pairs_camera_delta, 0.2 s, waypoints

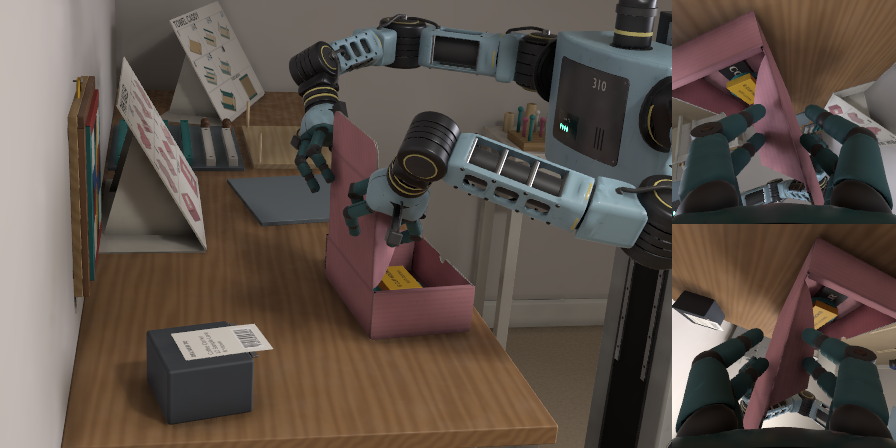R -1 -67 1624, 16 91 -37, 79 10 60, 39, tips 19 -29 130, 19 26 130, -19 29 130, -19 -26 130. L 60 1 1446, -26 44 86, -95 -28 -14, 40, tips 19 29 130, 19 -27 130, -19 -29 130, -19 27 130. Base. Camera 661, 6 -94 -34

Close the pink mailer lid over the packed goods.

R: position x=+0 y=+8 z=-3 rotation rx=-6.5 ry=+8.6 rz=-6.4 grip=-11 thumb thumb_x=+0 thumb_y=+6 thumb_z=-1 index index_x=+0 index_y=-5 index_z=-1 middle middle_x=+0 middle_y=-7 middle_z=-1 ring ring_x=+0 ring_y=+6 ring_z=+0 | L: position x=-3 y=+4 z=+7 rotation rx=+10.7 ry=-4.0 rz=-5.5 grip=-10 thumb thumb_x=+0 thumb_y=-4 thumb_z=+0 index index_x=+0 index_y=+6 index_z=-1 middle middle_x=+0 middle_y=+7 middle_z=-1 ring ring_x=+0 ring_y=-6 ring_z=-1 | base forward=+0 left=+0 turn_left=+0.0
